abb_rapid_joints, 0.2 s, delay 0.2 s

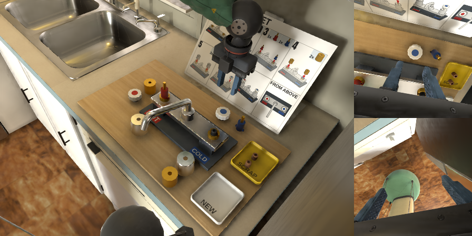R joints -8 27 -11 132 28 -115 29, 467 -277 981, 0 0 -100, 0 -100 0, 110. L joints 86 18 -109 74 -88 70 -111, 893 2 1062, -1 0 -100, 22 -98 0, 40. Torso joints 943. Base. Camera 451 -398 1575, 37 54 -75, 85 -53 3
T_ROB_R: MoveAbsJ [-7.6,27.4,-11.2,132.1,27.5,-115.2,28.8], vmax, fine, tool0;
T_ROB_R: g_MoveTo 110.0;
T_ROB_L: MoveAbsJ [86.3,17.8,-108.8,74.0,-87.7,69.8,-111.2], vmax, fine, tool0;
T_ROB_L: g_MoveTo 40.3;
Set_torso [943.4];
Set_base [0.0,0.0,0.0];

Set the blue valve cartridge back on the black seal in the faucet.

T_ROB_R: MoveAbsJ [-7.5,27.3,-11.4,132.3,27.4,-115.3,28.9], vmax, fine, tool0;
T_ROB_L: MoveAbsJ [82.1,8.9,-109.3,62.0,-87.6,67.8,-113.5], vmax, fine, tool0;
Set_base [0.0,0.1,0.0];
